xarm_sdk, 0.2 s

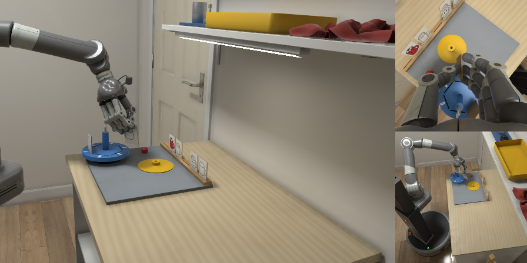R 510 -237 166, -8 -50 -86, -97 22 -4, 0, tips 0 -12 176, 30 10 178, 0 10 179, -30 9 178. Base. Camera -643 -797 541, 93 24 -29, 26 -96 5
arm.set_servo_cartesian([510.0, -236.9, 166.5, -177.4, -30.0, -104.0])
arm.set_gripper_position(0)
arm.move_thumb(0.0, -12.2, 175.7)
arm.move_index(30.3, 10.2, 177.7)
arm.move_middle(0.0, 9.7, 178.6)
arm.move_ring(-30.3, 9.2, 178.1)
base.move(0.0, 0.0, 0.0)

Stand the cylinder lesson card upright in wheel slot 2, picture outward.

arm.set_servo_cartesian([458.2, -210.7, 167.7, -181.4, -28.8, -96.0])
arm.move_thumb(0.0, -7.1, 173.9)
arm.move_index(30.3, 7.8, 176.9)
arm.move_middle(0.0, 4.7, 176.6)
arm.move_ring(-30.3, 6.6, 177.2)
